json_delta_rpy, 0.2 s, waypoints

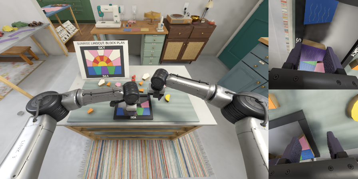R 565 -129 822, 0 0 -100, -12 -99 -1, 60. L 484 15 811, 0 0 -100, 100 0 0, 52. Base. Head 0 52. Camera 235 0 1316, 62 0 -78, 0 -100 0

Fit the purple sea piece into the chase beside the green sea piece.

{"right": {"position": {"x": -0.2, "y": 0.2, "z": 0.0}}, "left": {"position": {"x": 0.0, "y": 0.0, "z": -10.4}, "rotation": {"roll": 0.0, "pitch": -0.1, "yaw": 0.0}, "grip": 0.49}, "base": {"forward": 0.0, "left": -0.1, "turn_left": 0.0}}
